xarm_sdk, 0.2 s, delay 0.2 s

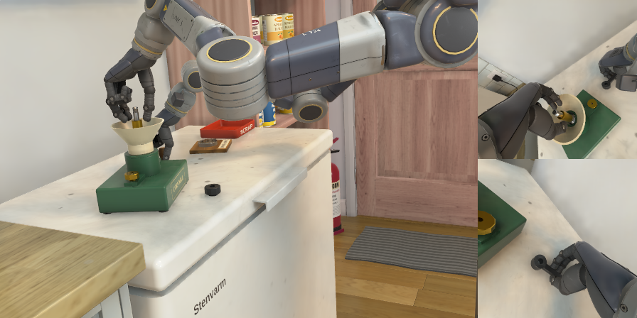R 666 -183 864, 0 0 -100, 100 8 0, 8, tips 15 34 124, 24 57 125, 6 57 125, -10 42 56, -22 42 51. L 625 25 1027, 0 0 -100, -97 23 0, 33, tips 15 -23 124, 24 -71 125, 6 -71 125, -10 -40 67, -22 -39 60. Base. Camera 240 1001 1208, 18 -95 -27, -98 -16 -8
right.set_servo_cartesian([665.6, -182.6, 864.2, -180.0, 0.1, 94.4])
right.set_gripper_position(68)
right.move_thumb(15.3, 34.2, 123.5)
right.move_index(24.2, 57.1, 124.8)
right.move_middle(5.7, 56.6, 124.9)
right.move_ring(-9.7, 42.3, 56.2)
right.move_little(-22.0, 41.6, 51.0)
left.set_servo_cartesian([624.9, 25.0, 1027.3, 179.9, -0.2, -103.1])
left.set_gripper_position(289)
left.move_thumb(15.1, -23.0, 124.5)
left.move_index(23.7, -70.8, 125.1)
left.move_middle(6.4, -70.5, 125.5)
left.move_ring(-9.8, -40.1, 66.5)
left.move_little(-21.6, -38.9, 60.0)
base.move(0.0, 0.0, 0.0)

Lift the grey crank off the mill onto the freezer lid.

right.set_servo_cartesian([665.4, -182.4, 865.9, -179.9, 0.1, 94.4])
right.set_gripper_position(0)
right.move_thumb(18.2, 57.7, 114.5)
right.move_index(21.2, 46.5, 120.1)
right.move_middle(5.0, 46.8, 119.5)
right.move_ring(-9.9, 42.1, 55.9)
right.move_little(-21.7, 41.7, 50.9)
left.set_servo_cartesian([624.7, 25.0, 1001.6, 180.0, -0.2, -103.1])
left.set_gripper_position(290)
left.move_thumb(15.3, -22.9, 124.2)
left.move_middle(6.5, -69.7, 124.7)
left.move_ring(-9.9, -40.1, 66.6)
left.move_little(-21.4, -38.9, 60.1)
base.move(-0.1, 0.0, 0.0)
